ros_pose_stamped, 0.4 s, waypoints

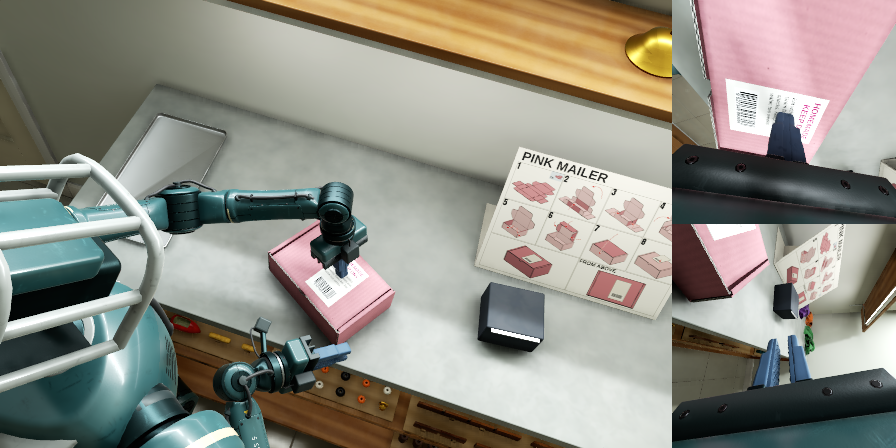R 393 -162 152, 91 -30 -30, 31 -1 95, 12. L 531 -15 95, 0 -20 -98, 100 -4 1, 0. Base. Camera 70 -401 1186, 41 37 -84, 75 -66 7
right_pose: {position: {x: 0.3932, y: -0.1623, z: 0.1521}, orientation: {x: 0.632, y: 0.499, z: 0.329, w: 0.494}}
right_gripper: {position: 0.0121}
left_pose: {position: {x: 0.5311, y: -0.0148, z: 0.0947}, orientation: {x: 0.718, y: 0.689, z: -0.068, w: 0.071}}
left_gripper: {position: 0.0000}
base: {forward: 0.0000, left: 0.0000, turn_left: 0.000}

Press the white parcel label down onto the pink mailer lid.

right_pose: {position: {x: 0.3932, y: -0.1620, z: 0.1523}, orientation: {x: 0.632, y: 0.499, z: 0.329, w: 0.494}}
left_pose: {position: {x: 0.5067, y: -0.0143, z: 0.0920}, orientation: {x: 0.718, y: 0.689, z: -0.069, w: 0.070}}
base: {forward: 0.0000, left: -0.0001, turn_left: 0.000}
